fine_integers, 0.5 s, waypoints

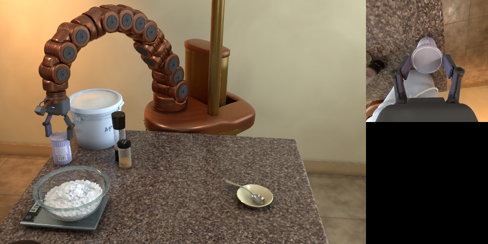R 639 139 105, 9 6 -99, 59 -81 1, 69. Camera 1073 1328 770, -57 -69 -46, -77 63 1
63869,13890,10476,-29594,-9637,-1596,6882

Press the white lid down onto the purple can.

63865,13928,11240,-29578,-9630,-1601,6589
